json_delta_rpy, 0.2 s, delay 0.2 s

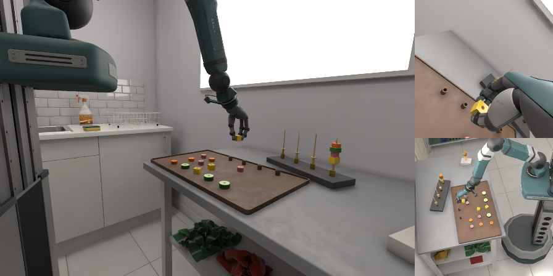R 591 136 136, 0 0 -100, 98 21 0, 20, tips 16 29 124, 24 64 126, 6 64 126. Base. Camera 185 -549 257, 37 92 -16, 93 -37 2

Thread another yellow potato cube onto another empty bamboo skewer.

{"arm": {"position": {"x": 35.8, "y": -25.3, "z": 17.0}, "rotation": {"roll": 0.2, "pitch": 0.2, "yaw": -2.9}, "grip": 0.05}}
